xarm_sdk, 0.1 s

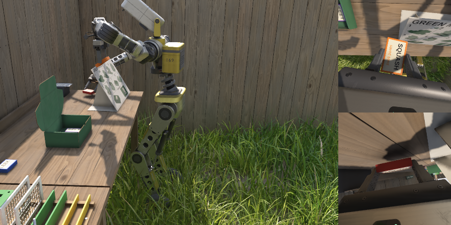R 558 -93 821, 20 76 -62, -97 25 0, 78. L 311 221 1111, 0 0 -100, 0 -100 0, 48. Base. Camera -494 1942 1483, 21 -91 -35, -97 -23 2
right.set_servo_cartesian([558.3, -92.5, 821.5, -179.9, 51.6, -104.4])
right.set_gripper_position(604)
left.set_servo_cartesian([310.6, 220.8, 1111.3, 180.0, 0.1, -0.1])
left.set_gripper_position(374)
base.move(0.0, 0.0, 0.0)

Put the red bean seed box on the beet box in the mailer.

right.set_servo_cartesian([531.4, -140.1, 839.2, -180.2, 47.3, -105.7])
right.set_gripper_position(587)
left.set_servo_cartesian([310.4, 220.6, 1111.5, 180.0, 0.0, -0.1])
left.set_gripper_position(346)
base.move(-0.1, 0.0, 0.0)
